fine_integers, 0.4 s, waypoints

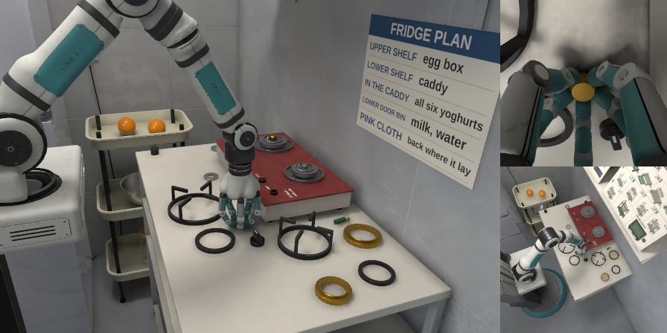R 539 81 19, 0 0 -100, 35 -94 0, 22, tips 0 -20 147, 19 -6 147, 11 15 147, -11 14 147, -18 -6 146. Base. Camera 239 -820 626, 31 85 -42, 94 -33 2
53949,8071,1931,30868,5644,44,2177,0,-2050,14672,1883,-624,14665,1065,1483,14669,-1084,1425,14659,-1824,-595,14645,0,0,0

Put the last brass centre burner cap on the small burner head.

54403,8285,5739,30911,5788,-38,677,0,-948,14099,399,-152,13833,246,266,13820,-107,127,13798,-413,-146,13839,2,9,-1
